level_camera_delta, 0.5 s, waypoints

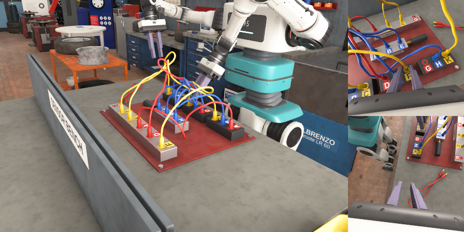R -80 292 1390, 16 96 -24, -83 0 -56, 30. L 72 397 1061, -51 84 -17, -31 1 95, 25. Base. Camera 1342, 0 41 91, 100 -1 0

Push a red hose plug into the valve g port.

R496502497506494505500 L506487502500500500500 B500500500
